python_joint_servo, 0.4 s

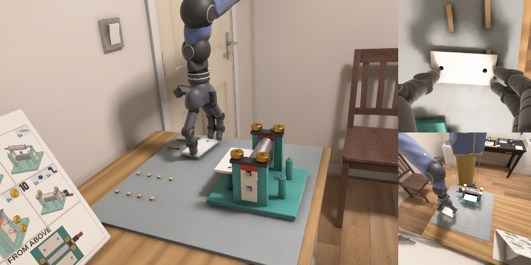R joints 103 35 -121 93 -65 9 -92, 827 -255 41, 0 1 -100, -53 -85 -1, 92, tips 0 -55 176, 15 59 178, -15 59 178. Torso joints 716. Camera 778 612 429, 7 -92 -38, -100 -4 -8
arm.servo_j([1.797, 0.615, -2.120, 1.617, -1.139, 0.163, -1.601])
arm.gripper.move(0.092)
arm.move_thumb(0.000, -0.055, 0.176)
arm.move_index(0.015, 0.059, 0.178)
arm.move_middle(-0.015, 0.059, 0.178)
torso.move(0.716)

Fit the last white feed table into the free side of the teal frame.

arm.servo_j([1.796, 0.614, -2.120, 1.616, -1.139, 0.163, -1.601])
arm.gripper.move(0.072)
arm.move_thumb(0.000, -0.048, 0.176)
arm.move_index(0.015, 0.053, 0.178)
arm.move_middle(-0.015, 0.053, 0.178)
